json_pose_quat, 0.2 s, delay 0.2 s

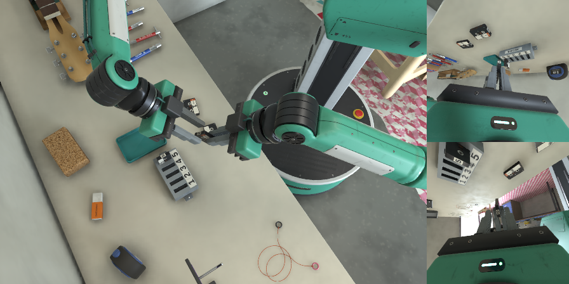R 467 -366 130, -4 72 -69, -100 -5 0, 30. L 464 -326 112, 4 -69 -72, 100 5 0, 7. Camera 760 -269 796, -39 -8 -92, -24 97 2
{"right": {"position": [0.467, -0.366, 0.130], "rotation": [0.270, -0.668, 0.633, 0.282], "gripper": 0.030}, "left": {"position": [0.464, -0.326, 0.112], "rotation": [0.270, 0.641, 0.672, -0.254], "gripper": 0.007}}

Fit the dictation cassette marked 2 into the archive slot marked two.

{"right": {"position": [0.466, -0.357, 0.121], "rotation": [0.269, -0.668, 0.634, 0.281]}, "left": {"position": [0.465, -0.326, 0.112], "gripper": 0.000}}
